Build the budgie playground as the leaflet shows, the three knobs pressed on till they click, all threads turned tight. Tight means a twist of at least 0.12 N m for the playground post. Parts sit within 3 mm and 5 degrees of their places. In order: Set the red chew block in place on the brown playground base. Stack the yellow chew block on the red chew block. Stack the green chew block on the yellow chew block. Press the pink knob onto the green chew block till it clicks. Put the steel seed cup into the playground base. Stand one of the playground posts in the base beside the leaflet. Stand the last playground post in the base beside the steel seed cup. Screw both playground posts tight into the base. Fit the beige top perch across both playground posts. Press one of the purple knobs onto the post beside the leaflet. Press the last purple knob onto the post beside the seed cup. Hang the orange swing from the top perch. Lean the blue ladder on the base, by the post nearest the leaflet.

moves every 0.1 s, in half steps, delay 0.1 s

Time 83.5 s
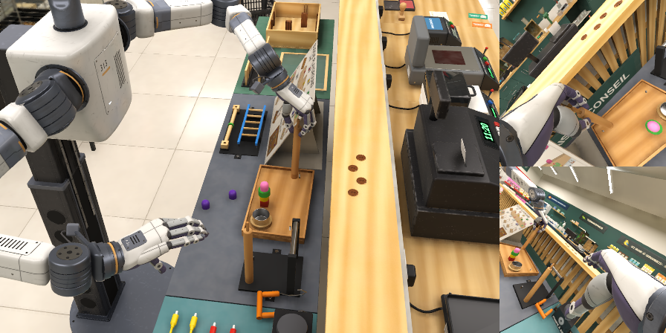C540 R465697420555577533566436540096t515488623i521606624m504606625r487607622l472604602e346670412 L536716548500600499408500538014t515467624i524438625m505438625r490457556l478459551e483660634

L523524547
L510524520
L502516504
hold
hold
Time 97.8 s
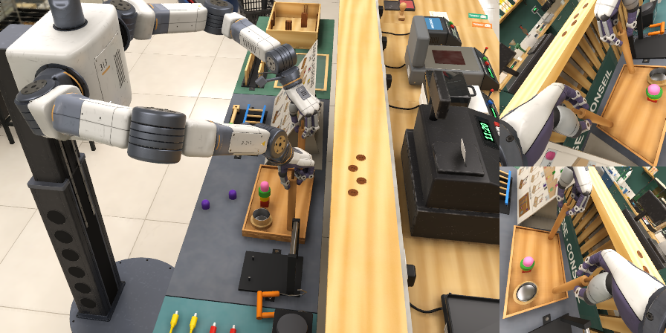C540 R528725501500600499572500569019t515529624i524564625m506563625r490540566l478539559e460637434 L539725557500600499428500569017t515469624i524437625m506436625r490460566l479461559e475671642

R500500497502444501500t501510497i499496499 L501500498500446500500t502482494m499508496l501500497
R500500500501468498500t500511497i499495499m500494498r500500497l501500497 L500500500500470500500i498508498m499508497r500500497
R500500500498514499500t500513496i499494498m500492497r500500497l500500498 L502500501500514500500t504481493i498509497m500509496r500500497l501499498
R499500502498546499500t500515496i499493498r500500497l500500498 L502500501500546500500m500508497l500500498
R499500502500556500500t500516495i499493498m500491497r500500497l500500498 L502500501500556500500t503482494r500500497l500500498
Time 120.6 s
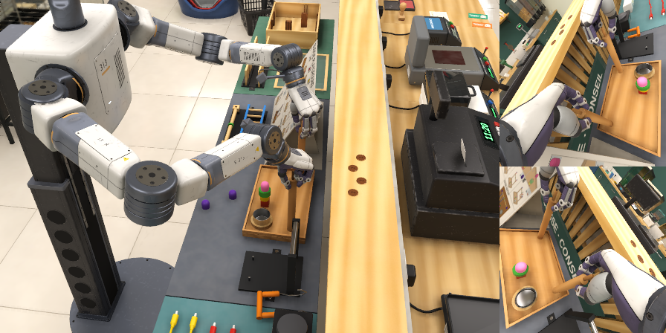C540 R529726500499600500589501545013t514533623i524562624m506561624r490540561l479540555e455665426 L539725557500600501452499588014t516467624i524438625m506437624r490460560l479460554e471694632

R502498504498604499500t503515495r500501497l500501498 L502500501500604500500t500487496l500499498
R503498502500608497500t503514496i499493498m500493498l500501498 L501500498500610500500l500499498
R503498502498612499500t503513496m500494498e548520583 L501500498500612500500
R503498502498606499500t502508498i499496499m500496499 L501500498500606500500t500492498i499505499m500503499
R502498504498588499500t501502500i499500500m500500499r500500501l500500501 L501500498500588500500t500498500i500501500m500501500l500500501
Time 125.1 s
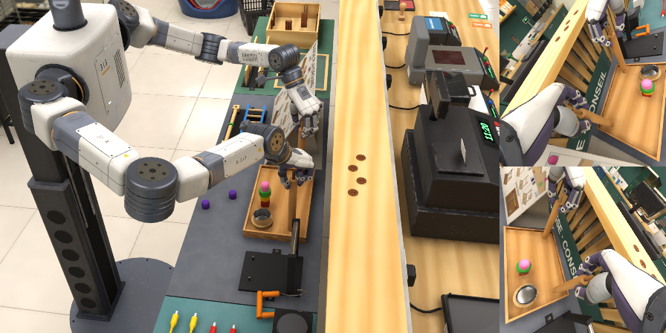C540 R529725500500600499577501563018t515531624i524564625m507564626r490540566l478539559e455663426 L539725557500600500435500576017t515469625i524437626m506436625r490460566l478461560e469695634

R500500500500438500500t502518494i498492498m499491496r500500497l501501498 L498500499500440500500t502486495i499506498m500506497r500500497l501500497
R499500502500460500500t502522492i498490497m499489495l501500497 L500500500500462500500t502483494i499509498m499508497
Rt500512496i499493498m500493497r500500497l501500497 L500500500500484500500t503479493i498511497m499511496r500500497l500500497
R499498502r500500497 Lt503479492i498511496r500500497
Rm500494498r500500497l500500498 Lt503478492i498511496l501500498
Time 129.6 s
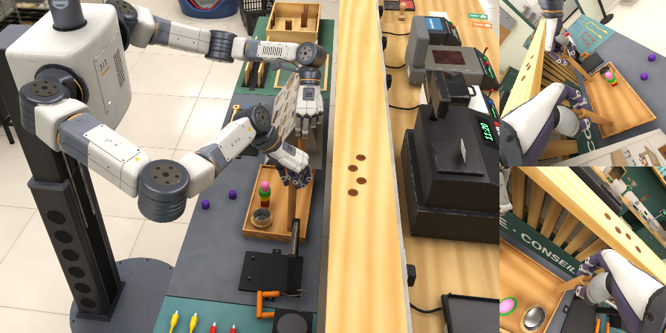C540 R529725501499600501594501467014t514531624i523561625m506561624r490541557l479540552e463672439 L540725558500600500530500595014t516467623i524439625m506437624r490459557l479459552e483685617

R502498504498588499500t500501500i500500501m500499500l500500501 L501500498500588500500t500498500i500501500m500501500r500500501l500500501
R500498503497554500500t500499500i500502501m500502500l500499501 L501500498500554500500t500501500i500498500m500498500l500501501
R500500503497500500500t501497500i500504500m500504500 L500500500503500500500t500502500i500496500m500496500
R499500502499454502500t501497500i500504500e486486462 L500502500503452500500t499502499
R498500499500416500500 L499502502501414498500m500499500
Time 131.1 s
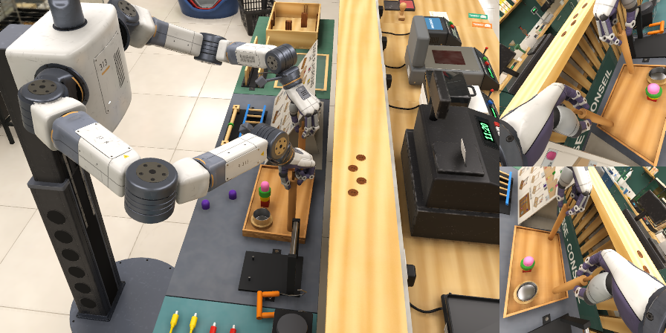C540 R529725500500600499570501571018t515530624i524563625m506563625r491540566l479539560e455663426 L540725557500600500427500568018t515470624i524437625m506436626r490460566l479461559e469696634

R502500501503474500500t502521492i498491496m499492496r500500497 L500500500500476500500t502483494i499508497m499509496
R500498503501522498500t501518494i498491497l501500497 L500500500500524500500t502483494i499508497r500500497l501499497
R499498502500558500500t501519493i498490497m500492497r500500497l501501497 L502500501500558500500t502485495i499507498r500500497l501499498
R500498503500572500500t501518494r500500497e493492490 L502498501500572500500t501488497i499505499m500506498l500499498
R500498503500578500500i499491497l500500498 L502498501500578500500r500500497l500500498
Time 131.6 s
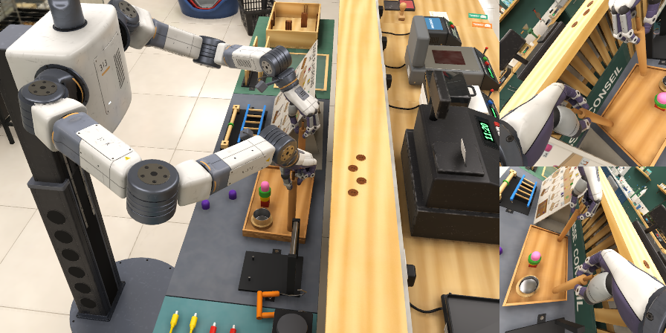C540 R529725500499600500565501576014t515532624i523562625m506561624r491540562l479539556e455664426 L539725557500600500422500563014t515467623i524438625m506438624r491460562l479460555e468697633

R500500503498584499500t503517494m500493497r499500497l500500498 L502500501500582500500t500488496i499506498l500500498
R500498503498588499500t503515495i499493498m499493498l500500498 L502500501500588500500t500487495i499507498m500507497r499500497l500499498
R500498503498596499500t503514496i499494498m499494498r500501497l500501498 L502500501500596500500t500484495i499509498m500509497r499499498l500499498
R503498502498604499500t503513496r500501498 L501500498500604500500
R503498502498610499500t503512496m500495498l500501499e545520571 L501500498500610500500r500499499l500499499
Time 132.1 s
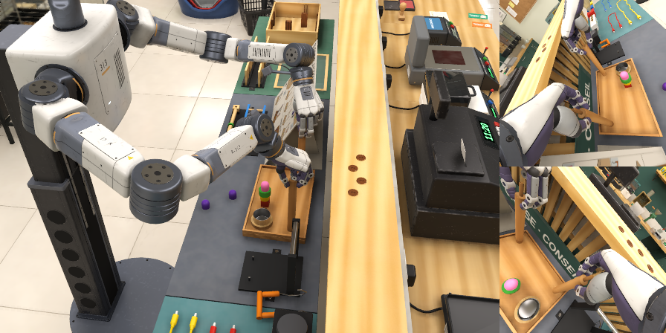C540 R529725501499600500599501511014t514532624i524561625m506562625r490540558l479540553e457667430 L540725558500600500486500599014t516467623i524437625m506438625r490460558l479459552e475691628

R503498502498614499500i499495498r500501499l500501499 L501500498500614500500t500488496i498506498m500506498r500499499
R502498501498602499500t501506498i499498499m500498499 L500500500500602500500t500493498i499503499m500503499e551444408
R500498503498584499500t500501500i500501500m499500500r500500501l500499500 L500500500502582501500t500499500i500499500m500499500r500500501l500501500
R500498503497556500500t500498500i500502500m500502500r500499501l500499501 L500500500503554500500t500501500i501497500m500497500r500501501
R499498502t501496500i500504500m500504500 L498500499501526498500t500504500i500496500m500496500
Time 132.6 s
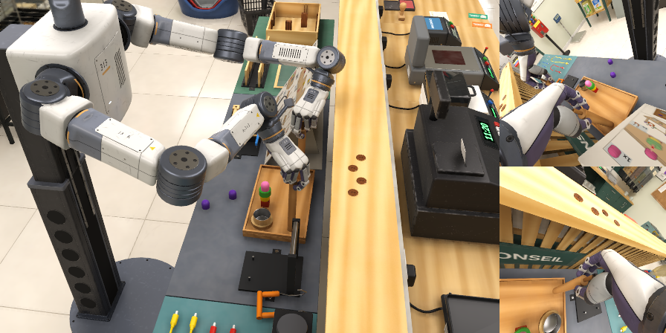C540 R529725501500600501567500426016t513531624i524562625m505562625r490541557l478541551e468672450 L540725557500600500572501570016t516469624i524437625m505437625r490459557l478459551e489678604

Rt501497500i500504500 Li500496500
hold
R500500500500500500500r500500502l501500502 Lm500499500r500500501l501500501
R500500500500498500500t501499500i500501500m501501500l500500503 L502502501502496501500t500501500r500500503
R501502498500478500500r500501505l500499503 L499502502502478501500m501499500r500501504l501501505
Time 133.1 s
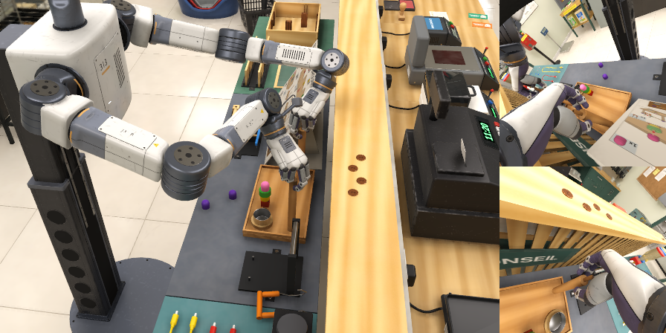C540 R529725501500600500563500422023t514527624i524566625m505566625r490540558l478540553e468673451 L540725557500600500576500565023t516472624i524433625m505434625r490460558l478460552e489678604

R501502496500452500500i500501501r500500504l501498503e485486456 L498502503500452500500t500501500l500501504
R499500494500422500500r500499503l501498503 L498502503500422500500t500501500r500499504
R497498498500402500500r500500502e463478420 L499500502500402500500r500499504l500500502
R496500499500390500500r500500502l500500502 L500500500500390500500
R497500498503390500500e453478425 L501498498498390499500l500500502e446530589
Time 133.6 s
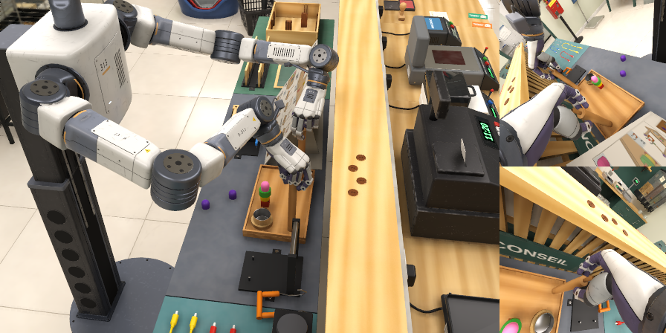C540 R529726501499600499592500461025t515527624i524567626m506567625r491540564l479538557e463669439 L540726558500600501536499593025t515473624i524433625m506433625r490460564l478461557e483686618

R497500498503396500500r499500502 L501498498498396499500r500500501l500500502
R500500497502402501500i500498500l500501501e472466457 L498500499498402499500i500501500m500501500
R500500500502410501500t500503501i500494500m500496501e490458477 L498502499498412499500t500496500i500505500m500505500e466528529
R503498500503418500500 L500500500500418500500e471536508
R504498498503424500500t500504500m500495500 L500500500500422500500t500496500i500505500m500505500
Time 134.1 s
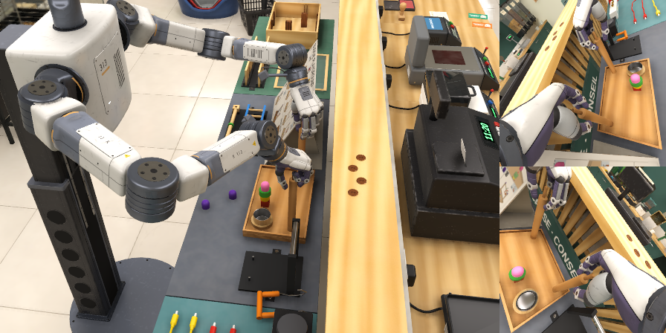C540 R528726500499600499588501547023t515527624i524565626m506566625r490540566l479539559e455662426 L540725557500600501451499587023t515473624i524434625m506434625r490460566l478461559e471692634

R502500497501430498500t500501499m500499499 L500500500500426500500t499500500i500501500m500501500
R501500498500434500500t500505498i499496498m500498498r500500499l500500499 L500500500500434500500t500495499i499503499m500503499r500500499
R500500500500466500500t501508498i499493498m500496498r500500497l501500497 L500500500500468500500t501488496i498506498m499506497r500500497l501500498
R499500502500514500500t501513496i498491497m500493497 L500500500500516500500t502484495i498508497m499508496
R497500500500552500500t502518494i498488496m499492497r500500497 L499500502500552500500t502486496r500500497l501499497
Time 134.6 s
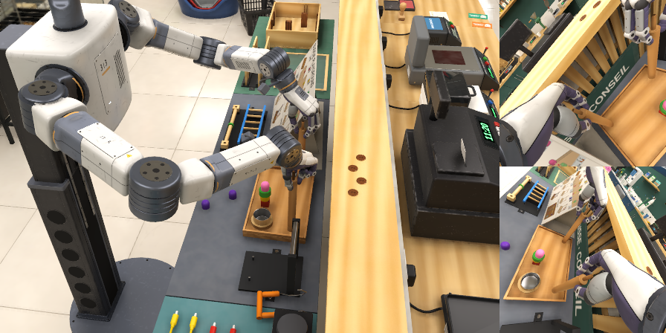C540 R529725500500600500551500586016t515531624i524563626m506562624r490540565l479539558e456664428 L540725557500600500412499548016t515468624i524438625m506437625r490460565l479461559e469698632

R497500500500568500500t501512497i498492498m499495499r500500497l501501498e490494487 L500498503500568500500t502485495i499509497m500508497r500500497
R499500502500572500500t502510497l501500498e492526497 L500498500500572500500t501484495i499510497m500508497r500500497l500500498
R499500502500580500500t503512496m500495498r500500497l500500498 L500500500500580500500t500485495r500500497l500500498
R500500500501588498500i499491497r500501497l500500498 L500500500499588502500r500500497l500500498
R500500500500596497500l500500498 L502500501499594502500t499486495l500499498
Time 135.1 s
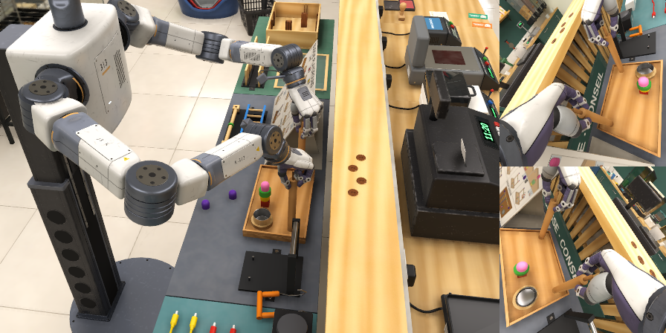C540 R529725500499600500589501546014t514533623i524562626m506562625r490540561l479539555e455665426 L540725557500600501451499587014t516467624i524438625m506438625r490460560l479460555e471693633

R502500501498604499500t503511497i499492497r500501497l500501498 L502500501500602500500t499487496i498509498r500499497l500499498
R502500501500608500500e544520568 L500500500500608500500
R502500501500610500500 L501500498500612500500t499488496i499508497m500507497l500499498
R502498501498606499500t502508498i499495499m500497499 L501500498500606500500t500492497i499505498m500505498l500500499
R502498501497590500500t500502500i500499500m500499500r500500501e537514580 L500500500500588500500t500498500i500501500m500501500r500500501l500500501
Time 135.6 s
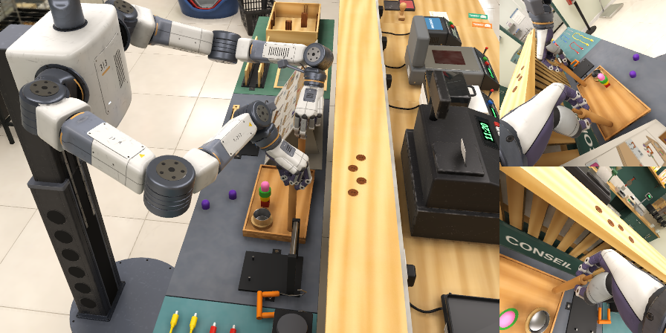C540 R529726500500600501591500459014t515532624i524561625m506561624r490541557l478540552e462671439 L540725557500600501538499592014t515468624i524438625m506439625r490459557l478459552e483685617

R502498501499560502500t500499500i500502500m500502500 L500498500500558500500t500501500i500498500m500498500
R500500500500506500500t500497500i500504500m500504500 L500498500500506500500t500503500i500496500m500496500
R500500500500456500500i500504500 L500500500500458500500i500496500m500496500e485516546
R498500499499418502500 L498502503501418498500
R498498499499398502500e461474419 L498500503501398498500t500501500i500498500m500498500r500500502l500500501
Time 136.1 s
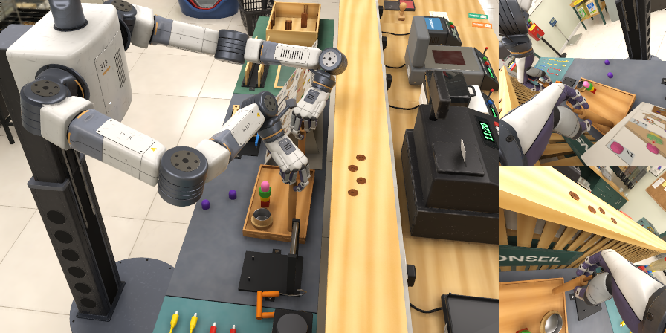C540 R529726501500600500576500435021t514529624i525565626m506565625r490541558l478540552e466673446 L540725557500600500563500578021t515471624i524435625m506435625r490459558l478459553e487681609

R498500499500388500500 L499500502500386500500t500502500r500502503
R498500499502390501500i500502500r500500501l500499501 L500498500498388499500r500501506l501502503
R498500499502396501500t501499500m500501500r500499503e463478445 L498498499498396499500m501499500l501502504
R498500499502404501500t501502501i499495500m500498501r500499508l501499507e479464464 L498498499498404499500t500498500i500503500m501503500r499499505l501502505
R500500500502412501500t501503501m500496501e490458477 L498500499498412499500i500505500m500504500e463538520
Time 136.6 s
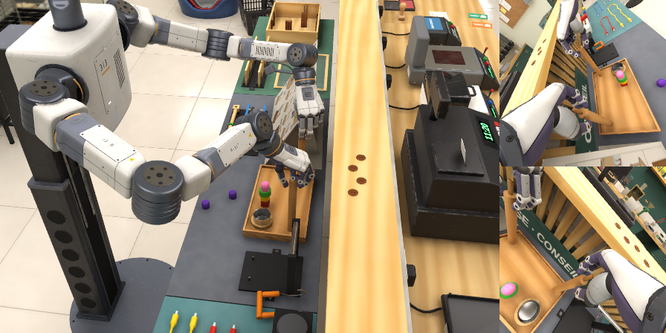C540 R529725500499600499598501520023t514528624i525567626m506565625r490540559l478540553e456667428 L540725558499600502477498597025t515473624i524433625m506433625r491460563l479460556e475690631

R503500500503418500500t500504501i499494500 L498500499498420499500t500497501m500504500l500500502e468546499
R504500498503424500500t500503500i500498500m500499500l500500502 L500502500498424499500t500497501i500505500m500505500
R502500497503430500500t500505498i499496498m500498498r500501499 L500500500500428500500t500497500i499500500m500499500
R500500500503438500500t501512496i499493497m500495497r500500497l500500498 L500500500500436500500t500498500i499501500m500501500
R500498500500470500500t501514495i498491497m500494497 L500500500500470500500t501493498i499504499m500504498r500500499
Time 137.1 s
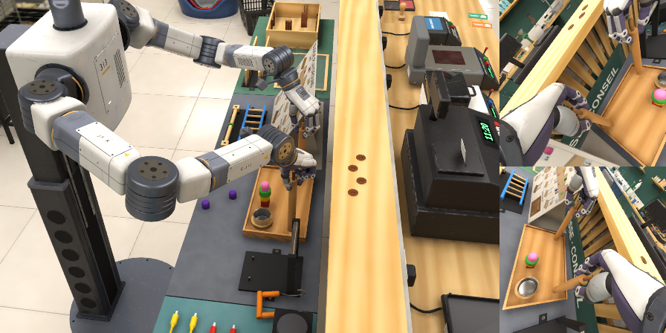C540 R529725500500600500562500579017t515531625i524563626m506563625r490540566l479539559e455663427 L540725557500600500419500559017t515470625i524437626m506437626r490460566l479461559e468698632

R499498502500508500500t501515495i498489497m500493498r500500497l501500497 L500502500500510500500t502485495i499509497m500509497r500500497l500500497
R499498502500534500500t502519493i498487496m500491497r500500497l501501497 L499500502500536500500t502483495i499510497l501500497
R499498502500540500500t502520493r500500497 L499500502500542500500t501484495m499508497r500500497
R500498500500530500500i498487496m500491496r500500497l500500498e499478494 L500500500500530500500t501483494i498510497r500500497l501499498
Ri498488496r500500497l500500498 Ll500500498
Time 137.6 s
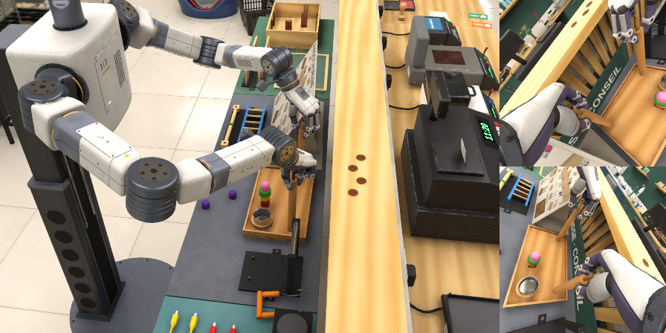C540 R529726500500600500565500576014t514533624i524562625m506561625r490540561l479540555e455663426 L540725557500600500422500562014t516467624i524438625m506438625r490460563l479461557e468697633

Lr500500497l500500498
Rt504519494i498489497m500492497r500501498l500501498 Lr500500497l500500498
hold
Rt504517494i498490497m500493497r500501498l500501498 Lt500483495r500499497l500499498
Rt504515495i498491496m499494497r499501499 L500498500500502500500t500483494m500508497l500499498
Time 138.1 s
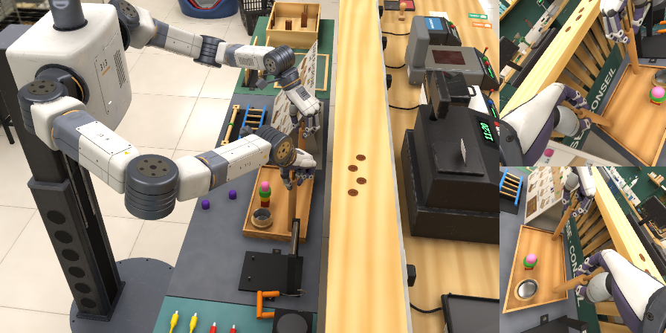C540 R529725500500600500569500572014t514533624i525561626m507562625r490541557l479541552e455661426 L540725557500600500426500567014t515467624i523438625m506439625r490460559l479460553e469697633

Rt504513496i498492497m499494498r499501499l500501499 L500498500500510500500
Rr499501499 L502500501500522500500r500499499l500499499
Rt503514495i498491497r500502499 L499500502500530500500l500499499
L499500502500532500500
L500500500500534500500r500499499
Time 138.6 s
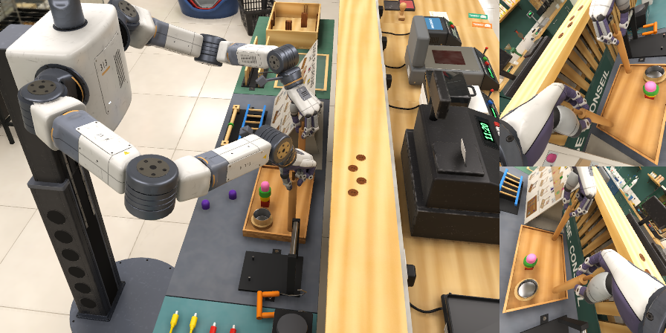C540 R529726500500600500569500572014t515533624i524562626m506561625r490542556l478542551e455661426 L540725557500600500437500578014t515467624i523438625m506439625r490458557l478458551e469696633

Rt503515495i498490497 L500500500500534500500
Rt504517495 L500500500500532500500
Ri498489496m500494497 L500500500500532500500
L500500500500532500500
L502498501500532500500
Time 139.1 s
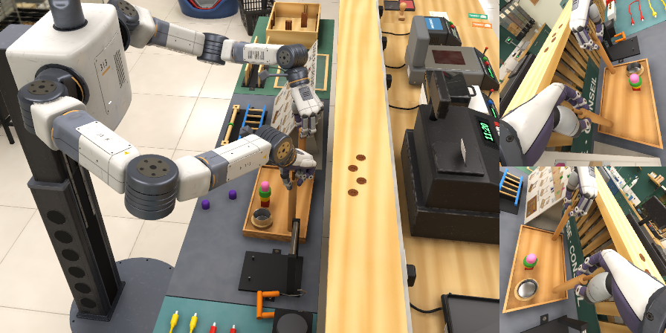C540 R529726500500600500569500572014t515533624i525562626m506561625r490543556l478542551e455661426 L540725557500600500462500593014t515467624i523438625m506439625r490458556l478458551e471694631

Rt503516495i497490497 L500500500500532500500
L500500500500532500500
L500500500500532500500
L500500500500534500500t499484495i499510497r500499500
Rt503515495m500495498 L500500500500534500500
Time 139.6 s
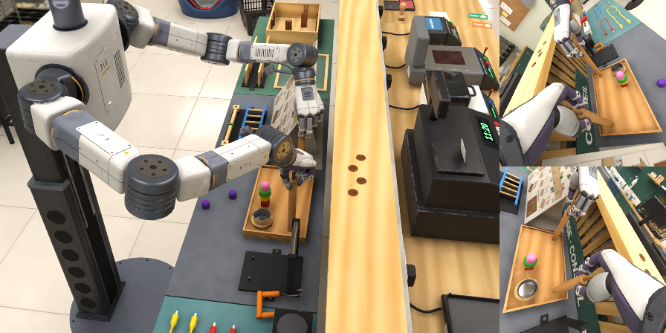C540 R529726500500600500569500572014t515533624i524562626m506561625r490543556l478542551e455661426 L540725557500600500490500599014t515467624i523438625m506439625r490458556l478458551e475692628

L500500500500532500500
L500500500502532501500
L502500501502532501500
L502500501500532500500t501484495i498508497m500507497
L500500500500532500500t501485495
